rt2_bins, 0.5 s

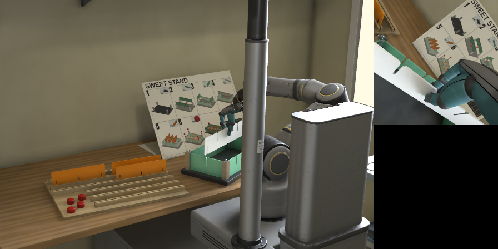R 472 -157 981, 0 1 -100, 97 24 0, 0, tips 12 31 105, 18 41 105, 4 44 104. Base. Camera -1020 942 1597, 81 -50 -30, -53 -85 0

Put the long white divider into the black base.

0 129 127 114 130 129 128 255 128 128 128 128 128 128 128 128 128 128 128 128
